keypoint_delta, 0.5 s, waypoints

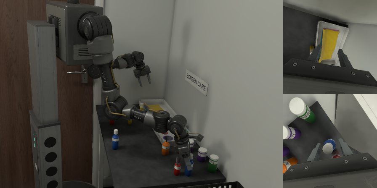R 281 734 1090, 37 93 -6, -15 0 -99, 56. L 73 598 1849, 33 94 9, 91 -35 23, 55. Base. Camera 797, 3 34 94, 100 -7 0

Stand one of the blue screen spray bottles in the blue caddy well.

R502505500499500495500500504 L500500500 B500500500
